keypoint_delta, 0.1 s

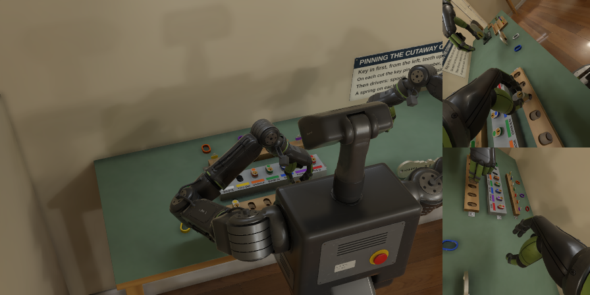R 451 1044 1383, 0 100 0, -95 0 32, 50, tips 15 14 124, 24 79 125, 6 79 125, -10 40 66, -22 39 59. L 190 1120 1223, -1 100 0, -96 -1 -28, 15, tips 15 -32 124, 23 -62 125, 6 -62 125, -9 -40 58, -21 -40 53. Base. Camera 1998, -2 63 78, 100 4 0

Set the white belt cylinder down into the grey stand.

R500500500505500498496500501t500500500i500500500r500500499l500500500 L476469507513500503486499495t501488496i499505499m500507497r499499499l500499498 B500500500
